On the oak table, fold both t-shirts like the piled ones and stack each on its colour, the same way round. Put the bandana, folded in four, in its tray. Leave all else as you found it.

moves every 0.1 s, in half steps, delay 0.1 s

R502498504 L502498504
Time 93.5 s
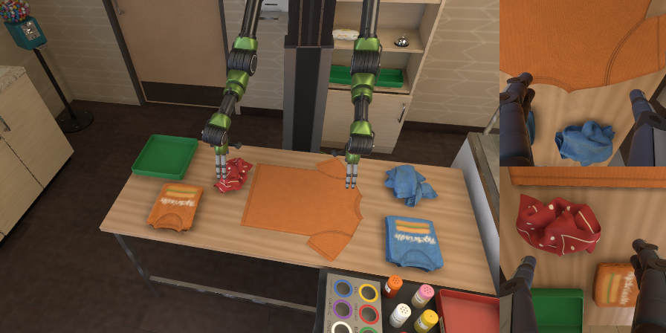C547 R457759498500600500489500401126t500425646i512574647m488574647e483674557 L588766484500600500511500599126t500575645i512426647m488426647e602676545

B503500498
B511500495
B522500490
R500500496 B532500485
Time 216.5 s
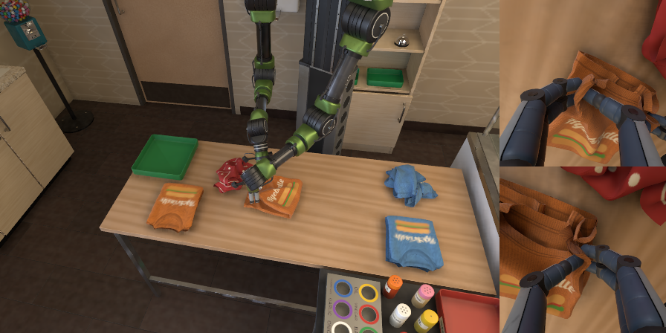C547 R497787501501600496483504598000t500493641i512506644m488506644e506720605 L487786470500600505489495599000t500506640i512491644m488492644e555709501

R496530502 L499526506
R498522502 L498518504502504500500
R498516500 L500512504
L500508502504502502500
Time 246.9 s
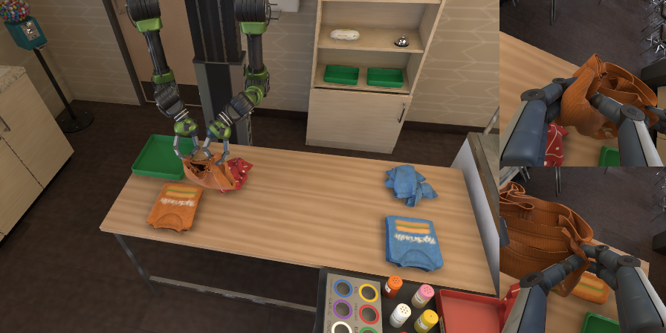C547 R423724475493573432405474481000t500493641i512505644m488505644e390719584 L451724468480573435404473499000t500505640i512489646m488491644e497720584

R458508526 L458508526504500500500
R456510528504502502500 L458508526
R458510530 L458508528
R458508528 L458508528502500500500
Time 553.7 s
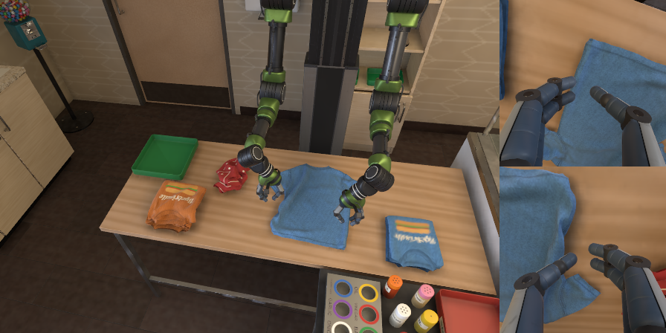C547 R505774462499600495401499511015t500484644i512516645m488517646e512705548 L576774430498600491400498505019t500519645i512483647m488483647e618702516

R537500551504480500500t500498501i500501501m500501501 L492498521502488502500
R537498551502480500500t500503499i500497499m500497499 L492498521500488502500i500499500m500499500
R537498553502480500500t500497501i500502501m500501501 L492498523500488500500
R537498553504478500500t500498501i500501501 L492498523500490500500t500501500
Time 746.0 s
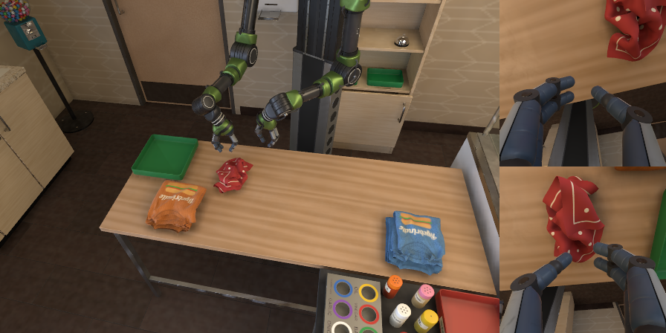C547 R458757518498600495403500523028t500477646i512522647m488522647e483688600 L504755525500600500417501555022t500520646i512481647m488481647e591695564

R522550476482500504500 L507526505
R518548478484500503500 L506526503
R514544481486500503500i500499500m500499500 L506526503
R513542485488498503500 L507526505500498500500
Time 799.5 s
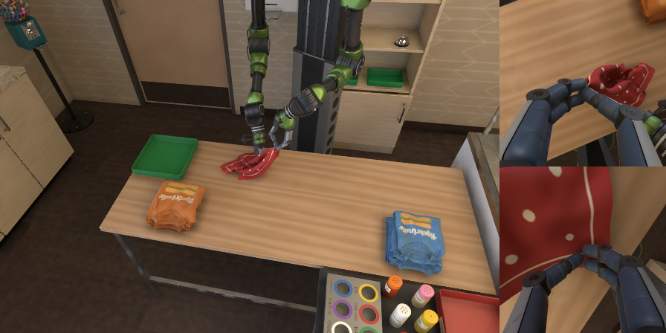C547 R495793543499600504478496597000t500495642i512506644m488506644e501696633 L514740501473591468423500564000t500504641i512496644m488497643e597693575

Rt500495505i500502503m500501503
Rt500496504i500501503
Rt500502501i500497501m500497501
R500500502t500503501i500496500m500496500
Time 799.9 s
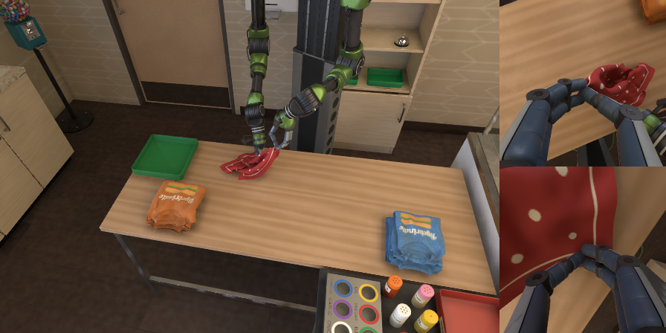C547 R495793542499600503478496597000t500494645i512507646m488506646e501696632 L514740501473591468423500564000t500504641i512496644m488497643e597693575

Rt500503501i500495500m500495500
Rt500503500m500497500
Rt500513493i500488495m500488495
Rt500525484i500479488m500479488
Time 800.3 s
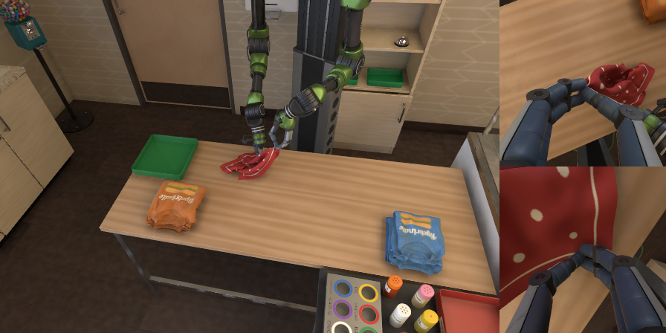C547 R495793542499600503478497597000t500495646i512504648m488504647e501696632 L514740501473591468423500564000t500504641i512496644m488497643e597693575

Rt500530478i500475484m500474484
Rt500528480m500476485
Rt500524483i500479487m500479487
hold
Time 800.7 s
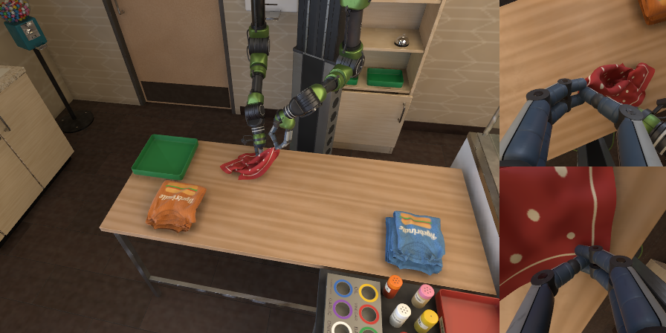C547 R495794542499600504478496597000t500504641i512497643m488496643e501696632 L514740501473591468423500564000t500504641i512496644m488497643e597693575

Rt500517487i500485491m500485491
Rt500488507i500510505m500510505
hold
Rt500489505
hold
R500494502m500509504
R500490502i500509504
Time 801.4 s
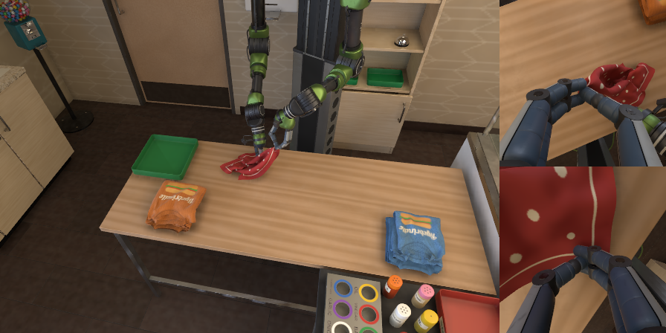C547 R495793542499600504478496597000t500504641i512496643m488496643e501696632 L514740501473591468423500564000t500504641i512496644m488497643e597693575

R500486502t500490503
R502486502m500510504
Rt500489503i500510504
Rt500491503i500510504m500510504
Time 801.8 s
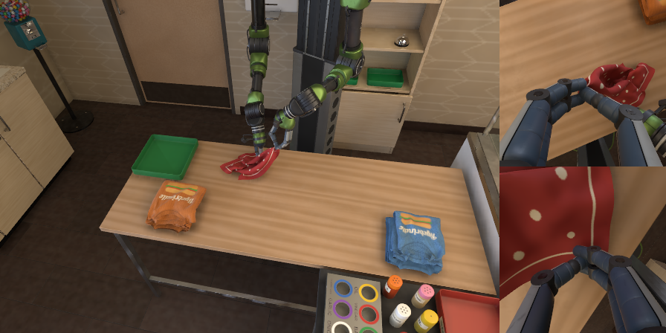C547 R495792542499600504478496597000t500503641i512496643m488495643e501696633 L514740501473591468423500564000t500504641i512496644m488497643e597693575

Ri500510505
R500498502t500492503i500510505m500510505
hold
hold
Rt500491502m500511505
Ri500511505
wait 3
Rt500491503
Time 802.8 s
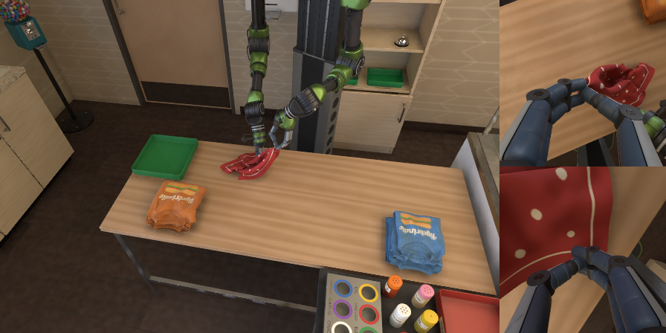C547 R495791542499600504478496597000t500501639i512494642m488494642e501696634 L514740501473591468423500564000t500504641i512496644m488497643e597693575

Rt500490502i500513506m500513506 Li500518490
Rt500487503i500516507m500516507 Li500519490
R500498504t500482504i500521507m500522507
Ri500521508m500521508
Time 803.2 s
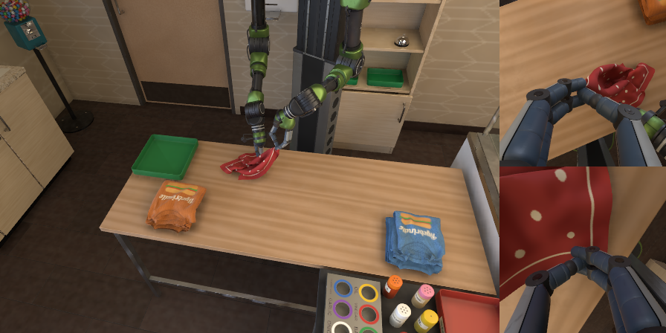C547 R495791542499600504478496597000t500500639i512493641m488493641e501696634 L514740501473591468423500564000t500501639i512496644m488499642e597693575

R499500506t500479504i500525508m500525508 Lm500515492
R499500506t500482505i500522508m500523509
R499500508t500478505i500525507m500527508 Li500519489
R499500508498500500500t500489503i500511502m500515503 Lt500482489
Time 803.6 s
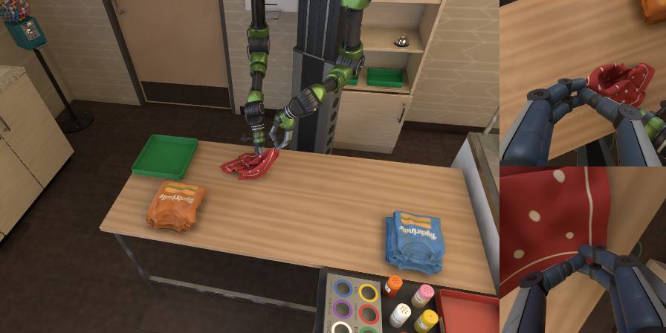C547 R495791543499600503478496597009t500485641i512512648m488509647e501696634 L514740501473591468423500564000t500501639i512496645m488500643e597693576

R499500510t500493502i500508500m500510500
R499500510t500497502i500504500m500505500
Rt500499501i500502499
Rt500501501i500500499m500500499
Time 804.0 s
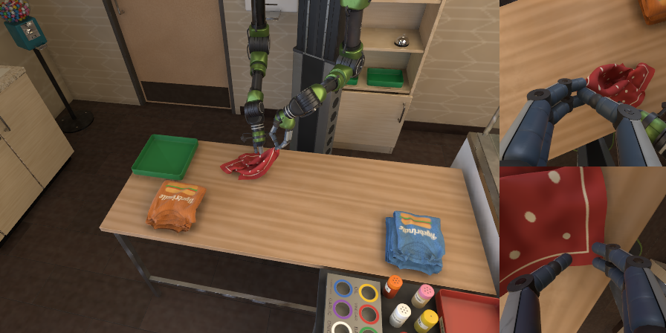C547 R495791544499600503478497597028t500476644i512522648m488521648e501695636 L514740501473591468423500564000t500501639i512496645m488500643e597693576

Ri500499499
hold
Rt500501501m500499500
Ri500499500
Rt500498500
R502502502t500501500
R502504502
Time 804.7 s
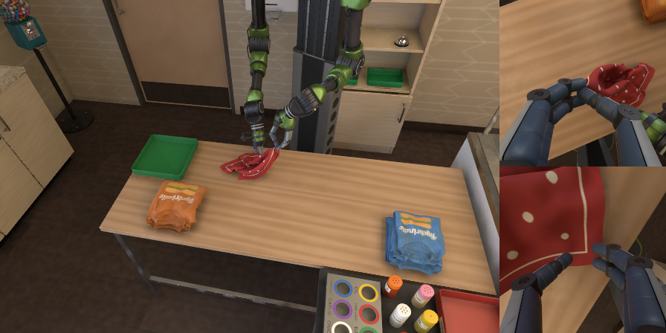C547 R494791544499600503478497597026t500477645i512520647m488520647e501695636 L514740501473591468423500564000t500501639i512496645m488500643e597693575

R502506500
R500508500
R500508500
R500508500
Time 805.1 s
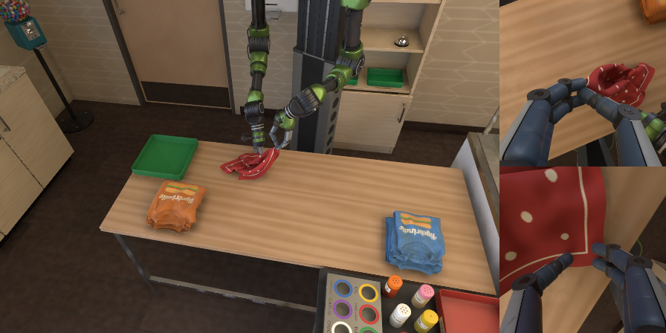C547 R495792544499600503478497597025t500479645i512520647m488520647e501696635 L514740501473591468423500564000t500501639i512496645m488500643e597693575

R502506500
hold
hold
Rt500499501
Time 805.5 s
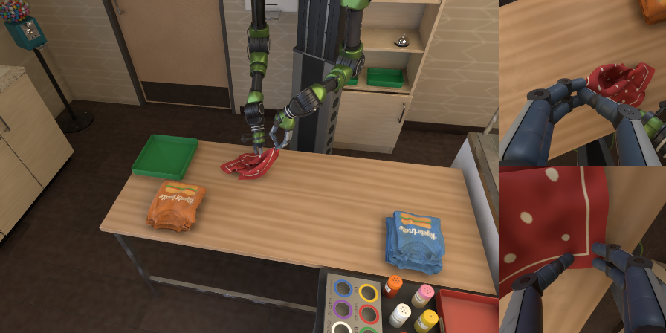C547 R495793543499600502478497597024t500480645i512520647m488520647e501696634 L514740501473591467423500564000t500501639i512496645m488500643e597693575

Rt500498501i500500499
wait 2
R502504502t500500501i500499500m500498499
R502504500t500505498i500496499m500495498
R502504498502500500500t500514495i500489497m500487496
R502504498t500523489i500482493m500481493
R502500496t500526486i500479491m500479491
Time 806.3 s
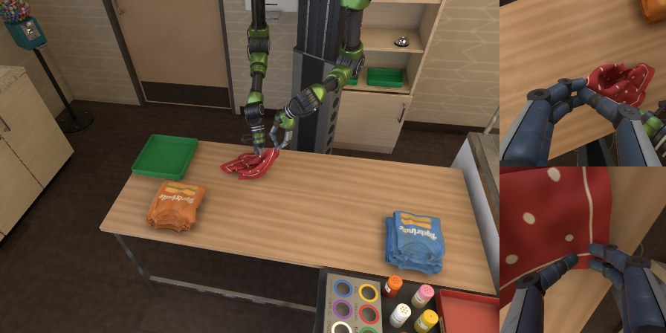C547 R495794543499600503478497597006t500489642i512513644m488512644e501696634 L514740501473591468423500564000t500501639i512496645m488500643e597693576

R501498494t500492505i500504503m500505503
R504498496t500491506i500505504m500504503
R504500496t500503500i500496499m500495499
R504500496t500520488i500483492m500483492
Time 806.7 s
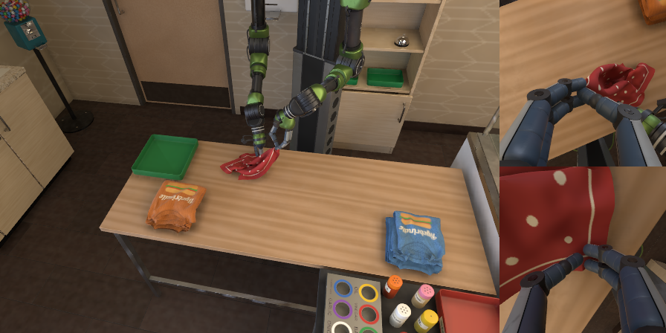C547 R495794542499600503478497597000t500493642i512508644m488508644e501696632 L514740501473591468423500564000t500501639i512496645m488500643e597693575

R502500496t500522486i500481491m500481491
R502500496t500518489
R502500496t500516491
Ri500486493
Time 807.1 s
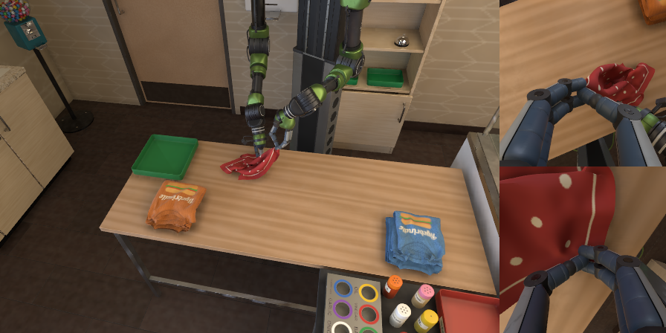C547 R495794541499600503478497597000t500499639i512503642m488503642e501696632 L514740501473591468423500564000t500501639i512496645m488500643e597693575

Rt500516490m500485492
Rt500516490i500485493m500484492
hold
Rt500517489i500485492
Ri500485492
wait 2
R498486502498498500500 L502498502
R496472500496496500500
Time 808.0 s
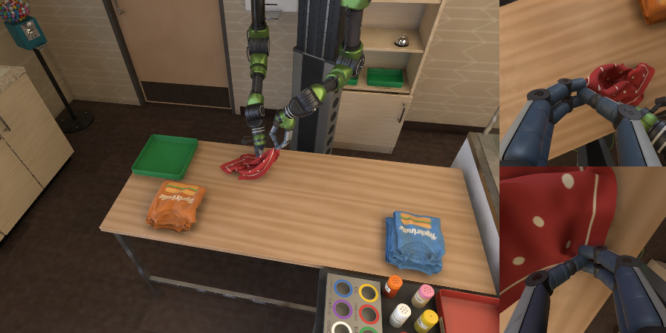C547 R495794541499600503478497597000t500499639i512503643m488502643e501696631 L514740501473591468423500564000t500501639i512496645m488500643e597693576

R494458501496494500500 L502496502
R494454503494494503500i500485492m500485492 L502496502
R492452501494494503500 L504494502
R492452503494494503500 L504494502
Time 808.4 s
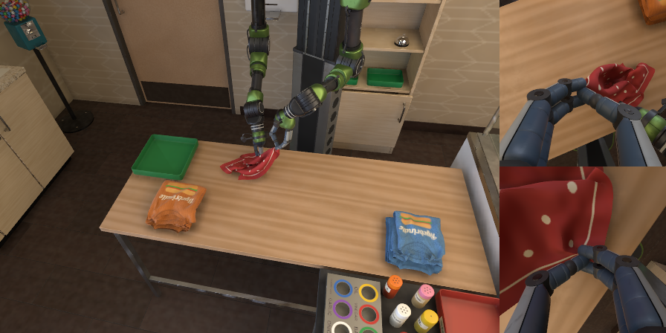C547 R494788541498600501475499597000t500500639i512502643m488501643e501695636 L515740501473591468423500564000t500501639i512496645m488500643e597693576

R490450501494492501500i500485492 L504494502
R488450501492492503500m500485492 L504494502
R488450501492490503500 L504494500
R486450501492490505500 L504492500
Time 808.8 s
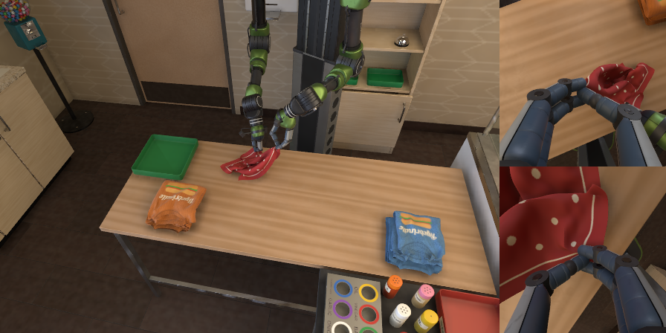C547 R493780541497600497471502596000t500500639i512502643m488501643e502695640 L515739501473591468423500564000t500501639i512496645m488500643e597693576

R486448501492490505500t500517489 L504492500498500502500
R486448503490490505500 L504490500
R484448503490490505500 L506490499
R484448501491490507500 L506488499498500502500
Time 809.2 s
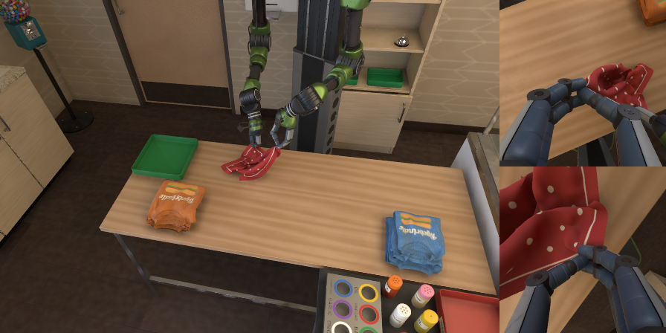C547 R490772540495600492466506594000t500500639i512502643m488501643e503695644 L516738501473590467423500564000t500501639i512496645m488500643e597693576

R482448502491490507500 L506488497
R482448502491490509500i500485492 L506488497496500502500
R480448504491488509500m500485492 L506488495496500502500
R480448504491488509500t500491507i500504504m500504504 L506488495496500502500
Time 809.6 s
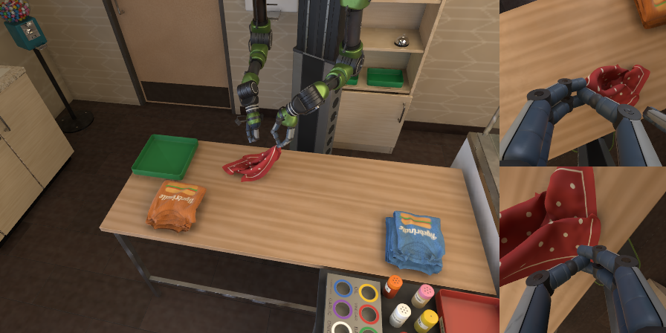C547 R488765540493599487461509592000t500501639i512501643m488501643e504694646 L516736500472590466423500564000t500501639i512496645m488500643e597693577

R478448504491488511500t500493507i500503504m500503504 L506486495496500502500
R478448502491488511500t500495505 L506484495496500502500
R478448504491486513500t500504498i500494497m500493497 L508484495496500504500
R476448504491486513500t500510494i500488494m500489494 L508484495496500504500
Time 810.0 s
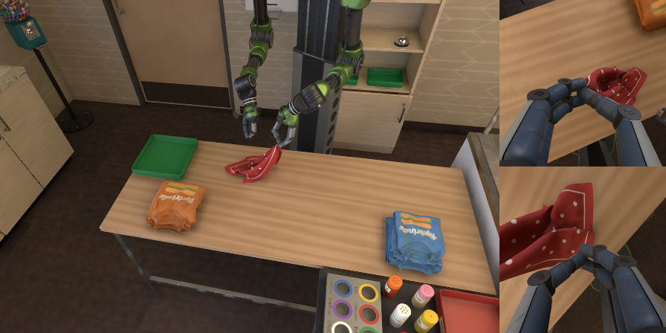C547 R484757541488598482454511588000t500497644i512504646m488504647e505694649 L517734499471589464423500564000t500501639i512496645m488500643e597693578

R484462503t500506497i500492496m500493496 L506488497
R490478501t500501500i500497499m500497499
R496492500498498502500t500497501i500500501m500501500 L502496500498500500500
Rt500497501
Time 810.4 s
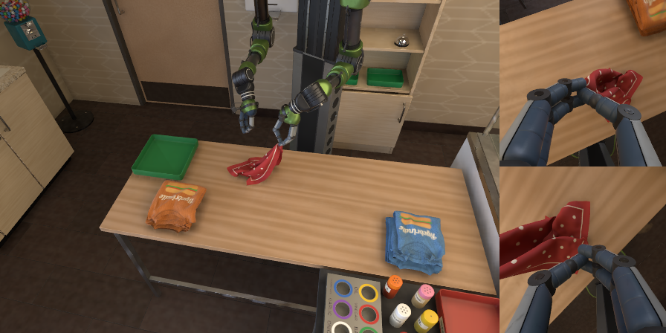C547 R481750541484596477449512585000t500498643i512503646m488502646e507694651 L518732498469588463423500564000t500501639i512496645m488500643e597693579

Rt500497501
hold
Ri500500499
R498500502 L498498502 B499501500
R494500505m500501500 L494498505 B499503500
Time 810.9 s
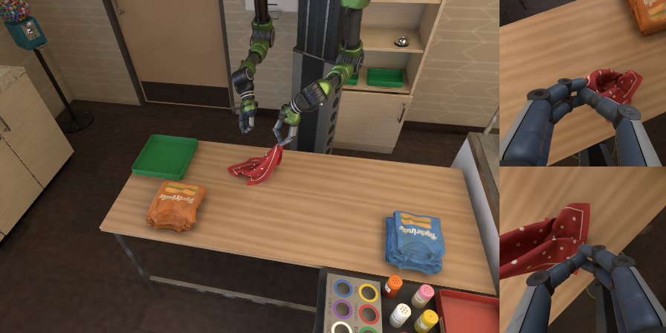C547 R481750541484596477448512585000t500497643i512503646m488503646e507694651 L518732498469587463423500564000t500501639i512496645m488500643e597693579

R490498505 L488498505 B498504501
R486498505 L486500505 B497506501
R481498508 L480500506 B496507501
R477498510t500497500 L477500508500502500500 B496509502
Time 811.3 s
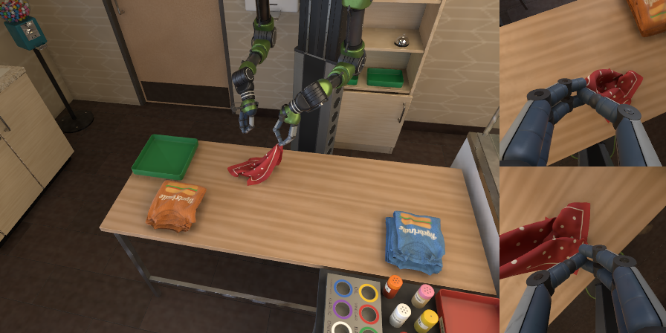C547 R481750541484596477448512585000t500497643i512503646m488503646e509694650 L518732498469587462423500564000t500501639i512496645m488500643e599693578

R473498510500502500500 L471500511 B495510502
R467500511t500497501 L465498511 B495511502
R465500511i500501500 L463498511 B494512502
R461500513 L459498512500502502500 B494513502
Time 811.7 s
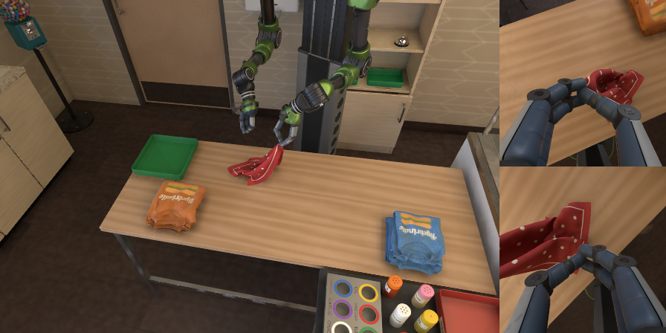C547 R482750540484596477448512585000t500496642i512503646m488503646e514694648 L518732498469588463423500564000t500501639i512496645m488500643e604693574

R459498516500502500500 L457498514 B493514502
R457498516 L455498514 B493514503
R455498516 L453498514500502500500 B493515503
R453498516500502502500 L453498514 B493515502
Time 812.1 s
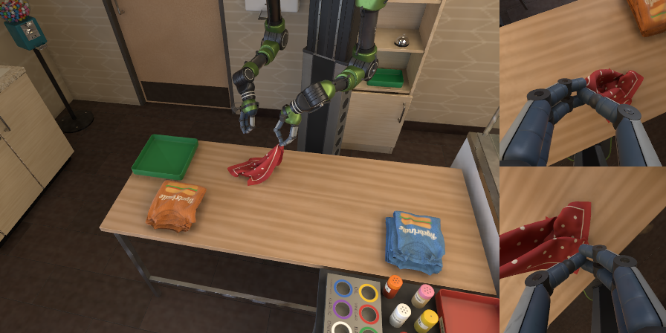C547 R482750540485596477448512585000t500496643i512503646m488503646e523694643 L519732498469587462423500564000t500501639i512496645m488500643e610694567

R453498516 L451500514500502500500 B492515502
R453500516 L451500514 B492514503
R455500518500502500500 L453500516 B493514503
R457500518m500502501 L455498516500502502500 B494514502
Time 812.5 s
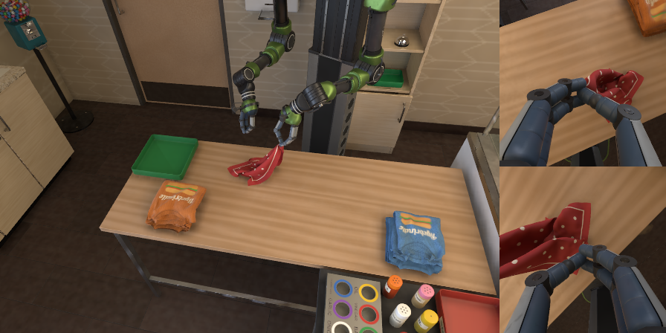C547 R482750540484596477448512585000t500496643i512504646m488503646e529694640 L519732498469587462423500564000t500501639i512496645m488500643e614695563

R457500516 L455498514 B494514502
R459498514 L459498514500502500500 B494512502
R463498513500502500500m500501500 L461498511500502500500 B494511502
R467498513 L465498513500502500500 B495510502
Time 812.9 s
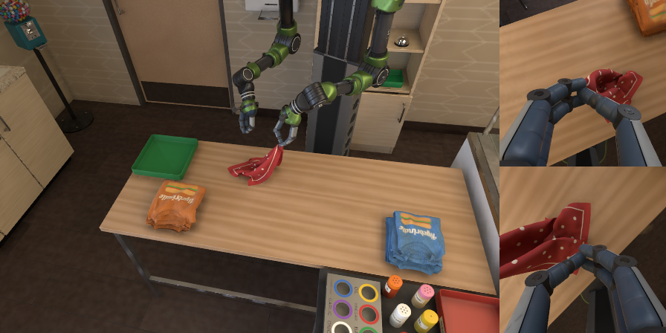C547 R481750540484596477448512585000t500496643i512504646m488504646e535694635 L518732498469587463423500564000t500501639i512496645m488500643e618695559

R471498515 L469498513 B496509502
R475498510 L473498510 B496508501
R479500508m500499500 L479498508 B497506501
R485500507 L484500505 B498505501
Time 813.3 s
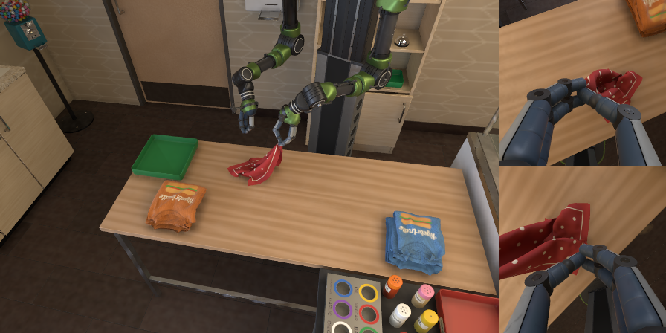C547 R481750540484596477449512585000t500495643i512504646m488505646e539695632 L518732498469587463423500564000t500501639i512496645m488500643e619695555

R489500507 L488498505
Ri500499500 B499501500
hold
hold
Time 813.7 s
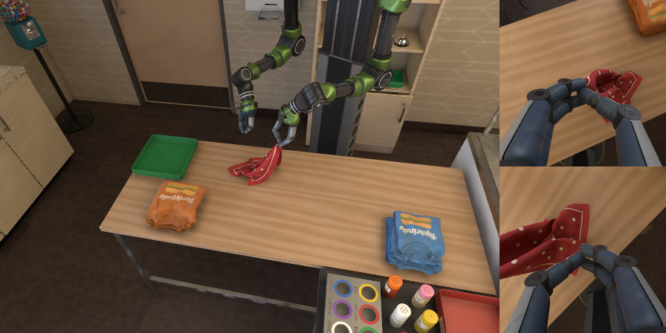C547 R480750541484596477448512585000t500495643i512504646m488504646e540695631 L517732498469587463423500564000t500501639i512496645m488500643e619696554

Rm500499499
Rt500500501
R502498500t500501500i500499500
Rm500499500
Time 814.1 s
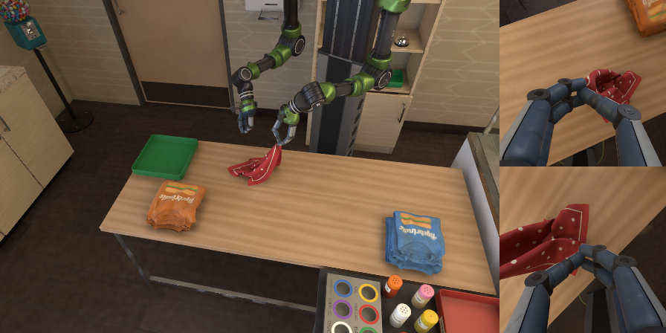C547 R480750541484596477448512585000t500495644i512504646m488504646e540695631 L517732498469587463423500564000t500501639i512496645m488500643e620696554

hold
hold
R520516500504508496500m500498499 L504508496
R540534498507514491500t500499501i500500499m500500499 L507516491
R558550495509520489500t500493501i500506500m500506500 L509524487
